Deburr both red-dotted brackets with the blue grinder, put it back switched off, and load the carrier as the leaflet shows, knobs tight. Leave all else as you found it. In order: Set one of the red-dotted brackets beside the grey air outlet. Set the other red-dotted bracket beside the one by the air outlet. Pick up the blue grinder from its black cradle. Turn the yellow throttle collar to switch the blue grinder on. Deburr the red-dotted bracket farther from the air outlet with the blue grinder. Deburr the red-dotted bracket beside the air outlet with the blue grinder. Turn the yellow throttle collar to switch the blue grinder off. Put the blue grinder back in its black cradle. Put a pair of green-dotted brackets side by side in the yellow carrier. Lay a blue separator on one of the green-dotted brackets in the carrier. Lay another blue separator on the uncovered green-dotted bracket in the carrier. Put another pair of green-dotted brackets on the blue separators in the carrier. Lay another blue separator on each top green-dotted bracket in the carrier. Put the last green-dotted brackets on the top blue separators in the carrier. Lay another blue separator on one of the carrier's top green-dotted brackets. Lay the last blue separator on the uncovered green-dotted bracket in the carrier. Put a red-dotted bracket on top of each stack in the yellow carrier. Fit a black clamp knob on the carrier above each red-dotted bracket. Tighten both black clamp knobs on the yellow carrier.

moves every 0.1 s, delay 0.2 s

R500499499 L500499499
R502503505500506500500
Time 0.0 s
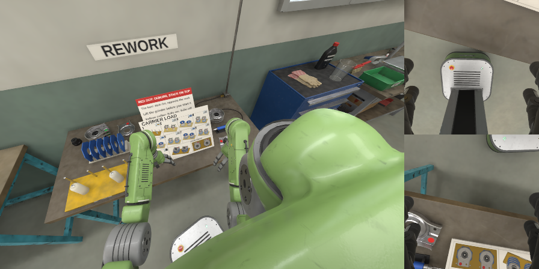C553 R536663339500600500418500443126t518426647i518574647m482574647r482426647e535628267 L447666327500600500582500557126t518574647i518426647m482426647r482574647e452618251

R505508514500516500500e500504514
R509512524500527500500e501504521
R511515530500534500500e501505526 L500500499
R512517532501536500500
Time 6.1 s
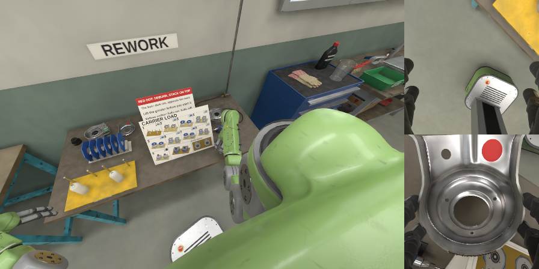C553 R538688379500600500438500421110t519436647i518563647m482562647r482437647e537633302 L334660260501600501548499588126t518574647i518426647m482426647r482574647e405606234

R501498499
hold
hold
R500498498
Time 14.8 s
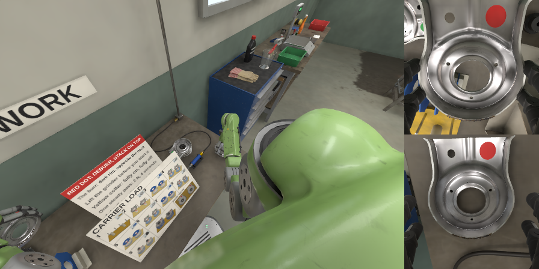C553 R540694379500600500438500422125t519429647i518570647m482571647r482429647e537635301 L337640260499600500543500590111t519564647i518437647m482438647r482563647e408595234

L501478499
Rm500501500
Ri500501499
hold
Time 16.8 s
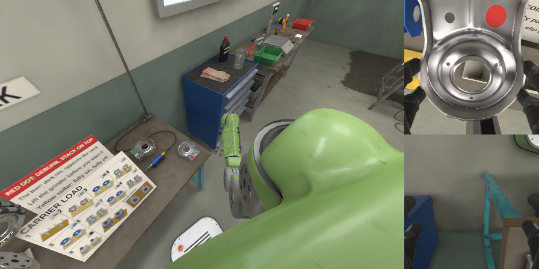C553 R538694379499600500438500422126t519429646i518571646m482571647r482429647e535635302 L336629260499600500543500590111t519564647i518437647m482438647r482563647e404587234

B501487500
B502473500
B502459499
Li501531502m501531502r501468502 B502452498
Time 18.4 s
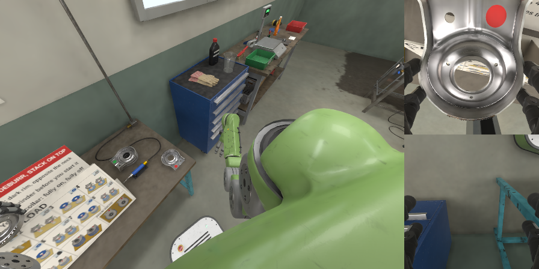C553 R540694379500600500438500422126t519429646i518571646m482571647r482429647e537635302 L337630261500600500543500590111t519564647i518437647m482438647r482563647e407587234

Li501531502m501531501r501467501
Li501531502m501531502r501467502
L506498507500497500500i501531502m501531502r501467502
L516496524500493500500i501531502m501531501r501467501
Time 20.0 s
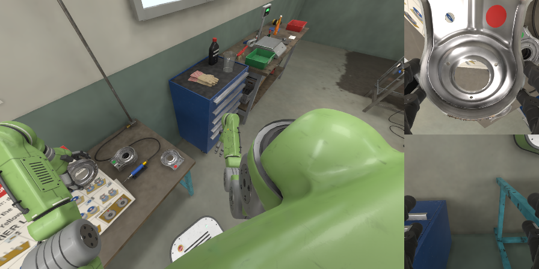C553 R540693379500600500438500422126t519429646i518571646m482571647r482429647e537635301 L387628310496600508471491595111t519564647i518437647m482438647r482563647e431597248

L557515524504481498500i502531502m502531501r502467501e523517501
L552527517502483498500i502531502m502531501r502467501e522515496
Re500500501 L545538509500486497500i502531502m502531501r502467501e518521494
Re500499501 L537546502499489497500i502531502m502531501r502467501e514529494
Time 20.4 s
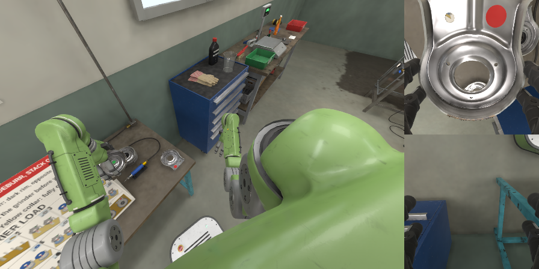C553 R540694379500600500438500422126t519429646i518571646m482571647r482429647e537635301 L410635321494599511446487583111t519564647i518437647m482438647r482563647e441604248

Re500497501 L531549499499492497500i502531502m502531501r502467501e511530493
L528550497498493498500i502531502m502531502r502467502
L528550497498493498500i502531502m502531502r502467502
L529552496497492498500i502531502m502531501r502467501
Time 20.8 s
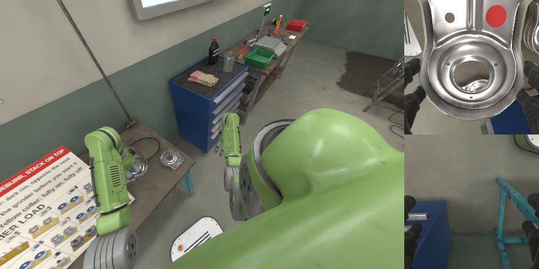C553 R539693379500600500438500422126t519429646i518571646m482571647r482429647e536635301 L423652322496600509436491576111t519564647i518437647m482438647r482563647e445613246

L530554496497492498500i502531502m502531501r502467501
L531555496498492498500i502531502m502531501r502467501
L530556497498492498500i502531502m502531501r502467501
L527556497498492498500i502531502m502531501r502467501
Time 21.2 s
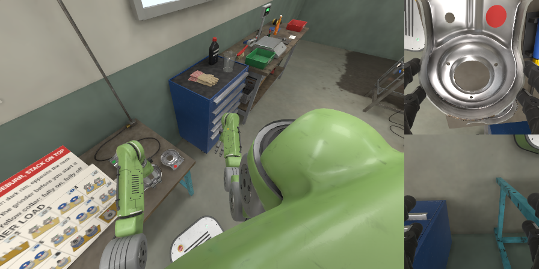C553 R539693379500600500438500422126t519429646i518571646m482571647r482429647e536634301 L436675321498600503427496569111t519564647i518437647m482438647r482563647e449623243

L520549497499494498500i502531502m502531501r502467501
L511539498i502531502m502531502r502467502
L503524499i502531502m502531502r502467502
L500510498500500500500i502531502m502531501r502467501
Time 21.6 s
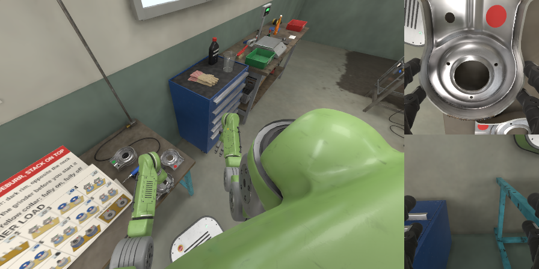C553 R539693379500600500438500422126t519429646i518571646m482571647r482429647e536634301 L446699320500600500421500561111t519564647i518437647m482438648r482563647e452631243

Li502531502m502531501r502467501
L499500498i502531502m502531501r502467501
Li502531502m502531502r502467502
Lt499491501i501516502m501516502r501484502
Lt500501500i500501500m500501500r500500501
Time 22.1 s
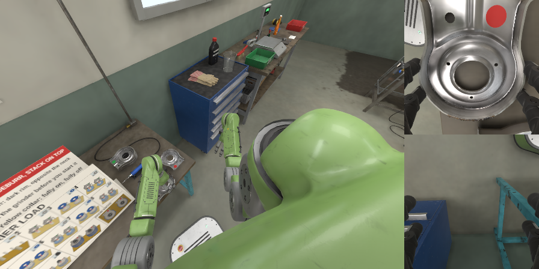C553 R539693379500600500438500422126t519429646i518571646m482571647r482429647e536634301 L446701320500600500421500561111t519564647i518437647m482438648r482563647e452632243

L499495498i500499500m500499500r500501500
L499487499t500501500i500499500m500499500r500501500
L500480500t500501500i500498500m500498500r500501500
L500479499t500502500i500498500m500498500r500502500
L500485498t500505500i500495500m500495500r500505500
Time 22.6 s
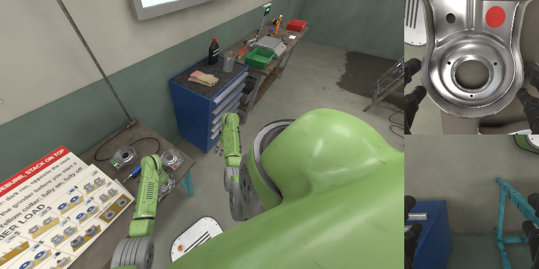C553 R539693379500600500438500422126t519429646i518571646m482571647r482429647e536634301 L446699320500600500421500561115t519566647i518435647m482436647r482565647e452632243

Lm500495500
Li500497500r500503500
hold
Lm500499500
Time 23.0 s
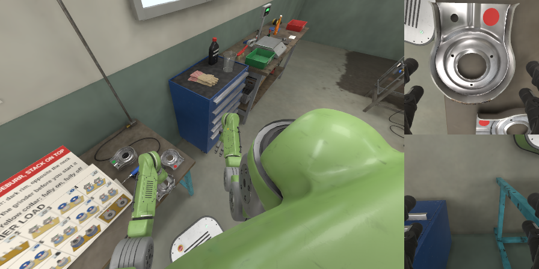C553 R539693379500600500438500422126t519429646i518571646m482571647r482429647e536634301 L446693320500600500421500561124t519571647i518430647m482431647r482570647e452630243

L494498501t500492500i500506500m500505500r500495500
L485497506t500488500i500511500m500511500r500489500
L475496511t500489500i500511500m500511500r500489500
L466496514t500493499i500511499m500510499r500490499
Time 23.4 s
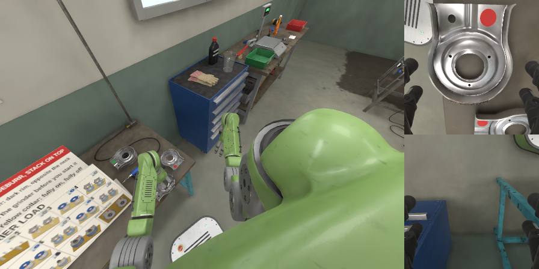C553 R539693379500600500438500422126t519429646i518571646m482571647r482429647e536634301 L444693321500600500421500561112t519564647i518436647m482435647r482565647e451630244

L460495517t500496499i500511499m500510499r500490499
L457494518t500496500i500512500m500511500r500489500
L456493519t500494500i500513500m500512500r500488500
L457493518t500492500i500513500m500512500r500488500
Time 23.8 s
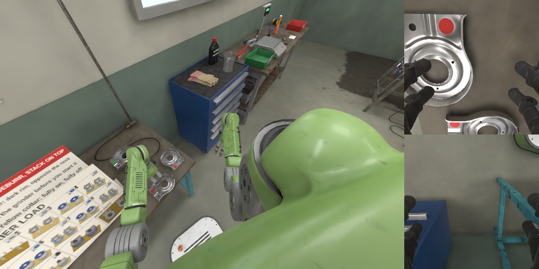C553 R539693379500600500438500422126t519429646i518571646m482571647r482429647e536634301 L428691328500600500421501561090t519556647i518450646m482449647r482551646e445626253

L457494518t500492500i500512500m500512500r500488500
L458495517t500492500i500512500m500512500r500488500
L464499515t500491500i500505500m500510500r500490500
L473504511t500491500i500505500m500505500r500495500
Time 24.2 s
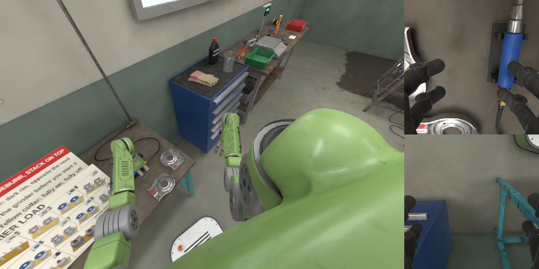C553 R539693379500600500438500422126t519429646i518571646m482571647r482429647e536634301 L412689336500600499421501561068t519547647i518463646m482461647r482539647e439621262

L484505506t500489500m500503500r500496500
Lt500498500i500503500m500504500r500496500
Lt500493499i500513498m500513497r500487497
L501499498t500496500i500501500m500501500r500499500
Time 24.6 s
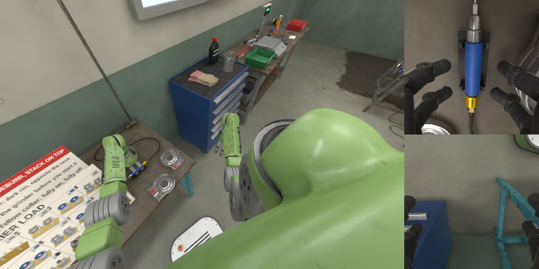C553 R540693378500600500438500422126t519429646i518571646m482571647r482429647e537634301 L402691340500600499421501561050t519535647i518469646m482469647r482531647e432615269

Lt500494499i500506499m500505499r500495499
L500505499t500499500i500500501m500500501r500500501
L499515500t500496501i500503501m500504501r500497501
L499519500t500496501i500503501m500503501r500497501
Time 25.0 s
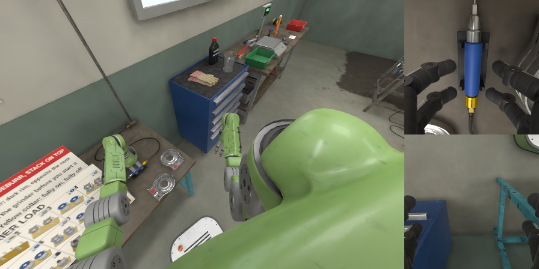C553 R540693379500600500438500422126t519429646i518571646m482571647r482429647e536634301 L402691340500600500421500561038t519530646i518476646m482476646r482524646e432615270

L500515499t500495500i500504500m500504500r500496500
L500508498t500494500i500505500m500505500r500495500
L500503498t500494500i500505500m500505500r500495500
Lt500495500i500505500m500505500r500495500
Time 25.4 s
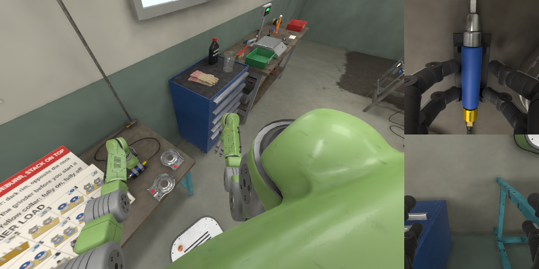C553 R540693378500600500438500422126t519429646i518571646m482571647r482429647e537634301 L402698340500600500421500561028t519524647i518480647m482480647r482520647e431615271

Lt500494500i500501500m500501500r500495500
Lt500495500r500500499
Lt500498499i500504498m500505498r500495498
Lt500487494i500523490m500524490r500478491
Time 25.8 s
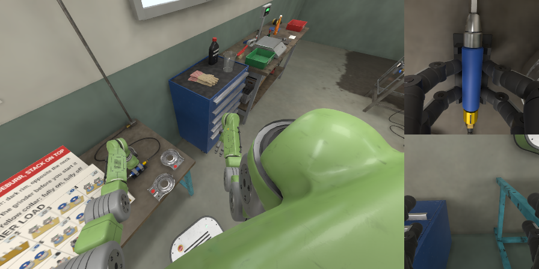C553 R540693379500600500438500422126t519429646i518571646m482571647r482429647e536634301 L402698341500600500421500561021t519518647i518481647m482481647r482518647e431615271

Lt500475487i500538479m500538479r500464480
Lt500470483i500544472m500544471r500457472
Lt500470483r500457472
Li500542473m500543472
hold
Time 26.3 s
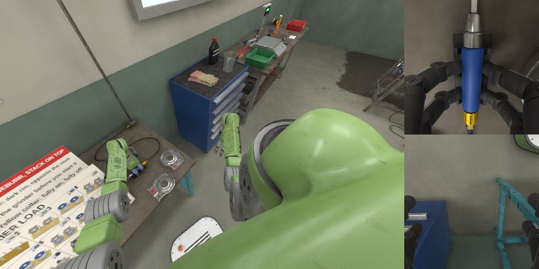C553 R540693378500600500438500422126t519429646i518571646m482571647r482429647e537634301 L402698340500600500421500561016t519516646i518484646m482484646r482516646e431615271

hold
R488489494500495501500t500506500i500493500m500495500r500505500
R476477490500490503500t500512500i500488500m500489500r500511500
R465467486500487504500t500511500i500488500m500489500r500511500
R459462484499484505500t500508500i500488500m500489499r500510499
R456460483499482505500t500505500i500488500m500489499r500510499
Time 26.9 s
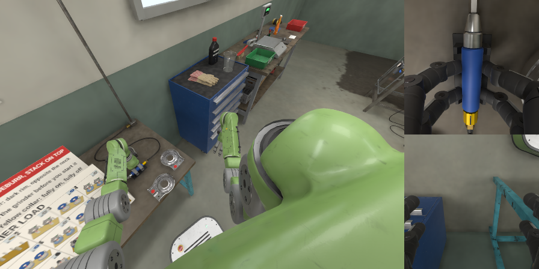C553 R533687376497600500445499416107t519438647i518562646m482563647r482437647e535634298 L402698340500600500421500561016t519516646i518484646m482484646r482516646e431615271

R455459484500482506500t500504500i500487500m500488500r500511500
R454459484500483506500t500505500i500488500m500487500r500512500
R454459483500482506500t500507500i500488500m500487500r500513500e491477499 Le499499502
R453460482501481506500t500509500i500488500m500488500r500512500e491470497 Le499500502
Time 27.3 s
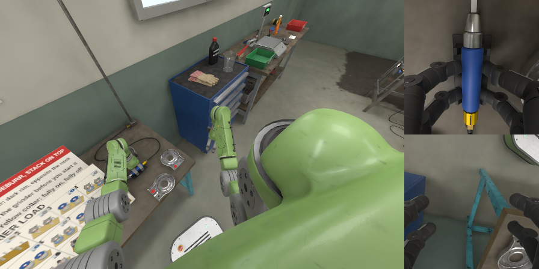C553 R515671370491600499468496405085t519446647i518547646m482549646r482450647e531629297 L402698340500600500421500561016t519516646i518484646m482484646r482516646e431615271

R452463481501481506500t500509500i500488500m500488500r500512500
R449472480501480507500t500509500i500488500m500488500r500512500
R446480480502479508500t500509500i500495500m500494500r500511500
R443490479503478508500t500511500i500495500m500495500r500505500
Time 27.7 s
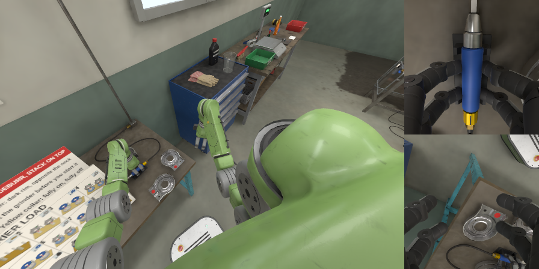C553 R495657363484599498494497400060t519456647i518533647m482534646r482465647e527621295 L402700340500600500421500561016t519516646i518484646m482484646r482516646e431617271

R442499479504477508500t500512500m500496500r500504500 L501496499
R441505478505477509500t500501500i500496500r500504500 L502482498500501499500
R441506478505478509500t500506498i500487497m500487497r500513497 L505467497498503497500
R442507477506479509500t500504500i500499500m500499500r500499500 L515460495493508491500
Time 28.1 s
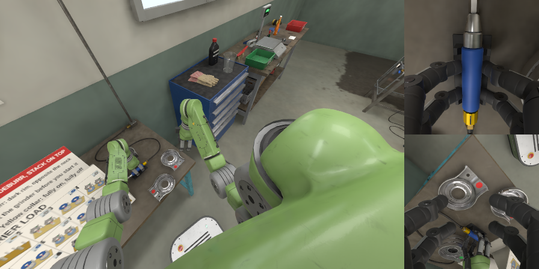C553 R471654354475597495526502404041t519470647i518527646m482527646r482473647e522624295 L403699340500600500421500561016t519516646i518484646m482484646r482516646e432618270

R445509479506480509500t500507499i500494498m500494498r500506498 L527460492487514484500
R455517483505485507500t500502501i500506502m500506502r500494502 L535461491484518478500
R467524490503491505500i500505501r500496501 L538462491484519475500e487444538
R479526494m500505501 L534463492488516478500e491453531
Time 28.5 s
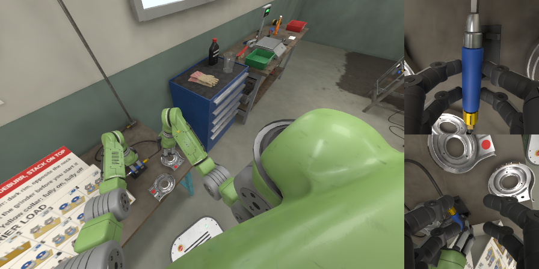C553 R449657347467594494551512415031t519474646i518521645m482521645r482478646e517626296 L409685339511599490429515569016t519516646i518484646m482484646r482516646e431613274

R488523497501499502500 L527466494492511483500e496470519
R496514497 L516479494
Re501492499
R500499498500500501500e501489500 L502496495499501499500e499498502
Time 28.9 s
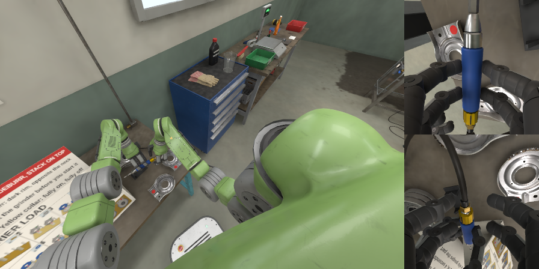C553 R439667343464593493557516419035t519474647i518526646m482526646r482475647e514630294 L423669335536588468455546577016t519516646i518484646m482484646r482516646e429595284

L501498497e498497505
L501499498500500499500e498496504
Le499498503
hold
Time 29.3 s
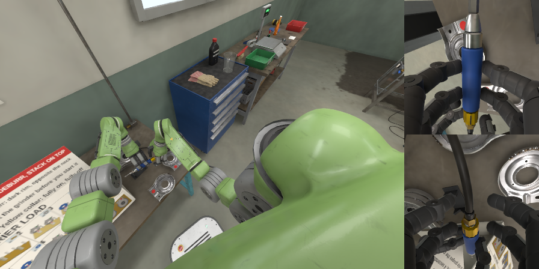C553 R438669344463593493557517420035t519474647i518526646m482526646r482474647e515628294 L424669335536587467457547577016t519516646i518484646m482484646r482516646e428596286

L501498498
hold
R501498499
R502498499
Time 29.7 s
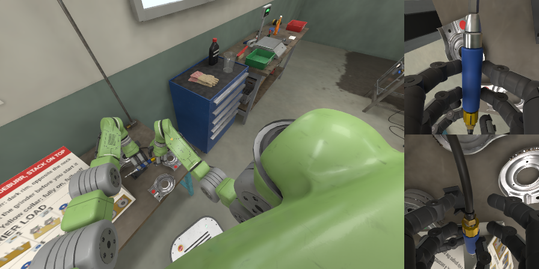C553 R439669344463593493557517419035t519474647i518526646m482526646r482474647e515628294 L424669335537587467457548577016t519516646i518484646m482484646r482516646e428596285

hold
hold
hold
Rm500496501r500505501
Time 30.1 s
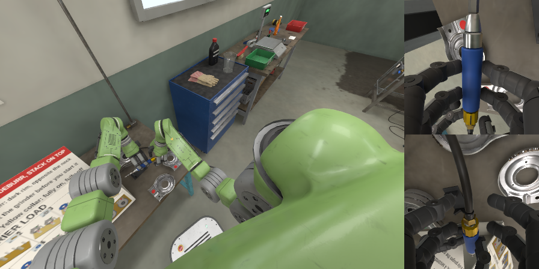C553 R439668344463593493557517419035t519474647i518526646m482526646r482474647e515628294 L424669335537587467457548577016t519516646i518484646m482484646r482516646e428596285

hold
Rm500495501r500505501
Rm500494500r500507500
Rm500493500r500507499
Rm500493499r500508499
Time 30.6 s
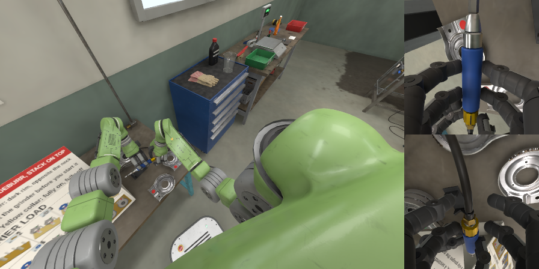C553 R439668344463593493557517419035t519474647i518526646m482522647r482479648e515628294 L424669335537587467457548577016t519516646i518484646m482484646r482516646e428596285

Rm500495499r500508498
Rm500496499
Rm500494499r500507498
Rm500492498
Rm500492498
Rm500491497
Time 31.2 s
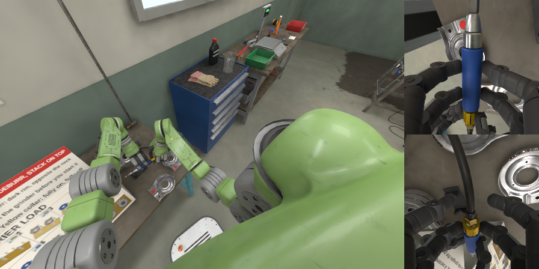C553 R439668344463593493557517419035t519474647i518526646m482515647r482482648e515628294 L424669335537587467457547577016t519516646i518484646m482484646r482516646e428596285

Rm500491497 L501497498501500501500
R500496499497500498500m500490496 L501495498505499504500
R500494499493501495500 L502492497511498507500
R500495499491502493500 L502493495515498509500
R500497499489502492500 L503496494517497511500
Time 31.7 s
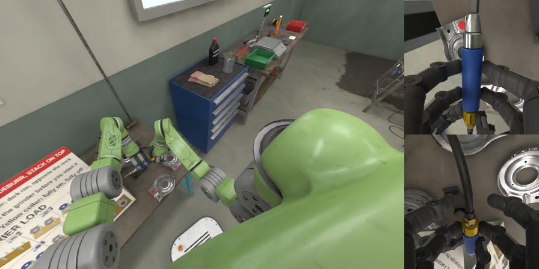C553 R439668344465593490557513419035t519474647i518526646m482513647r482482648e513626296 L424668335534590472454542578016t519516646i518484646m482484646r482516646e431602278

R500499499488502492500 L503498495518497512500
R500499500488502492500e490492513 L502499495519497513500e519530459
R500499500488502491500 L502499496520497513500
R500500501487502491500e481479523 L503499496520497513500
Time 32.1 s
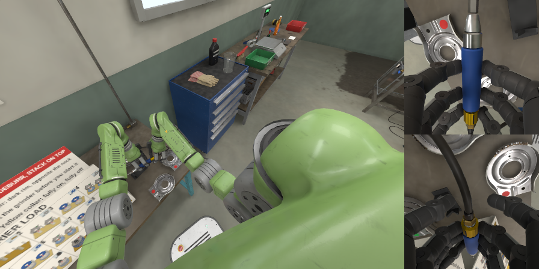C553 R439667343474594478555496417035t519474647i518526646m482513647r482482648e508622302 L424667334521598494447517583016t519516646i518484646m482484646r482516646e437613266

R500499501487502491500 L503499496519497513500
R500500500488502491500 L503500496519497513500
R500500499488502491500 L502501496520497513500
R501499500487503491500 L502500496521497513500
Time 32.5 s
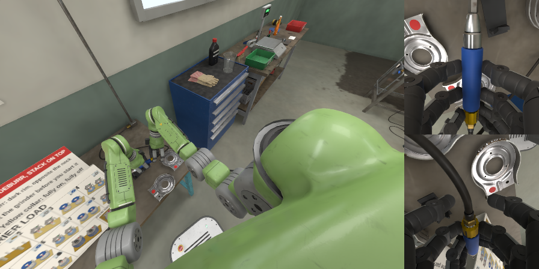C553 R439667343486590459550471419035t519474647i518526646m482514647r482482648e499613313 L425668334498597526443478579016t519516646i518484646m482484646r482516646e447627243

R501499500487503492500 L503500497521497514500
R501499500489502492500 L502501497520497513500
R501499499493501495500 L502500498513498508500
hold
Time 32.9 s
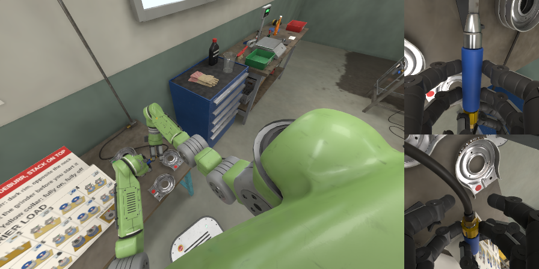C553 R439667343495582443542450425035t519474647i518526646m482513647r482482648e492604322 L425668334479583551447446565016t519516646i518484646m482484646r482516646e453634226

hold
hold
hold
hold
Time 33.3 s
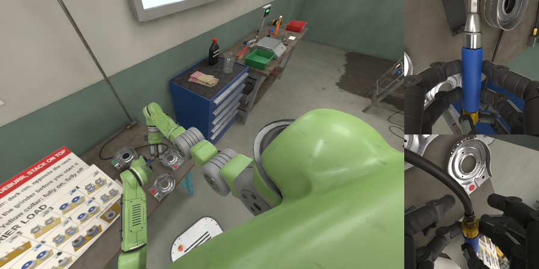C553 R439667343497579439540445427035t519474647i518526646m482514647r482482648e491603324 L425668334474578557449439560016t519516646i518484646m482484646r482516646e454635223

L501499499
hold
hold
hold
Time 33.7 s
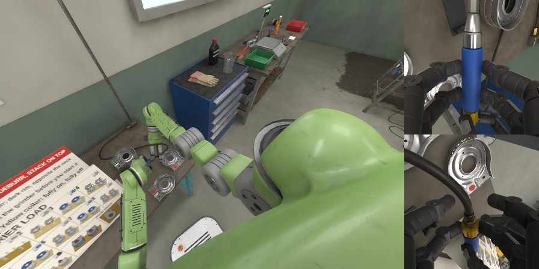C553 R439667343497580439541446426035t519474647i518526646m482514647r482482648e491603324 L425668334474578557449439560016t519516646i518484646m482484646r482516646e454635223

hold
L501499499
hold
hold
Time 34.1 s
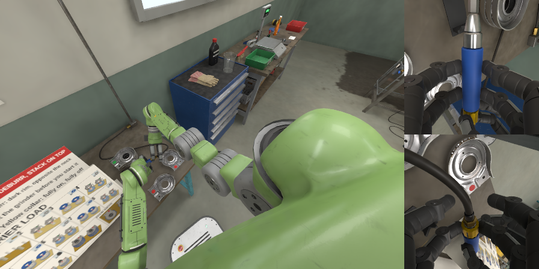C553 R439667343497580440541446426035t519474647i518526646m482514647r482482648e491603323 L425668334474578557449439560016t519516646i518484646m482484646r482516646e454635223

hold
hold
hold
hold
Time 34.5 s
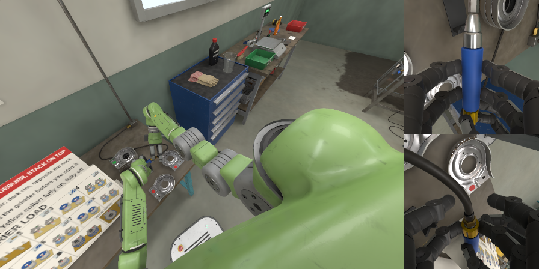C553 R439667343497580440541446426035t519474647i518526646m482514647r482482648e491603323 L425668334474578557449439560016t519516646i518484646m482484646r482516646e454635223

R501499499m500499500r500504499
R501498499m500499500r500501500
R501498499t500499500i500501500m500501500r500499500
R501496500t500498500i500502500r500498500 L501499499
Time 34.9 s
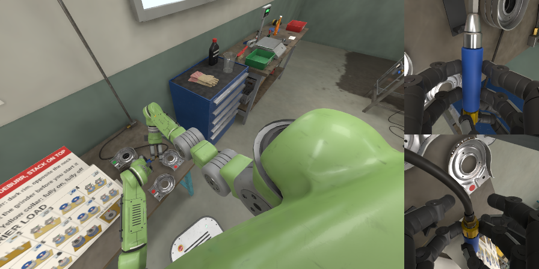C553 R439667343497580440541446426035t519474647i518526646m482514647r482482648e491603324 L425668334474578557449439560016t519516646i518484646m482484646r482516646e454635223

R501488505t500497500i500503500m500502499r500498499 L501501498
R502478511t500497500i500503500m500503500r500498500 L501504496500501500500
R502474513t500496500i500504500m500508500r500494499 L500508493495501496500
R502476511t500499500i500502500m500512500r500491499 L499511492489502493500
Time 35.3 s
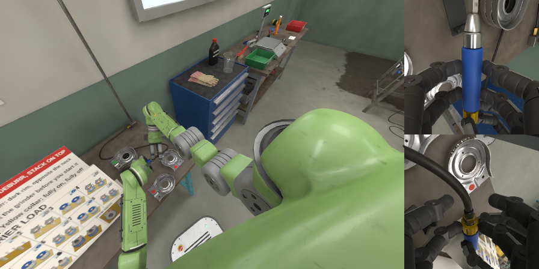C553 R439664345497580439540446426040t519472647i518528647m482516647r482480648e491599325 L425668333474578557449439560016t519516646i518484646m482484646r482516646e454635222

R501485506t500501500i500499500r500493499 L499511492487502492500
R501494501t500503500 L499511493488502492500
R501499498t500502500i500498500 L500506495493501494500
hold
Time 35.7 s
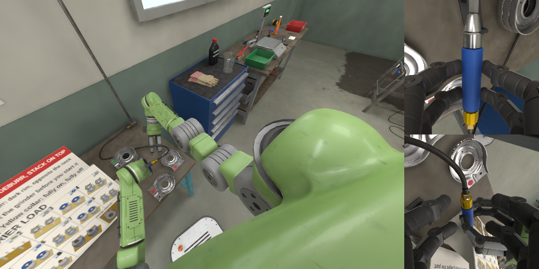C553 R439656349497580440541446426044t519470647i518530647m482526647r482473647e490594328 L425673331482586548446451568016t519516646i518484646m482484646r482516646e452634227

hold
hold
Rr500501500
hold
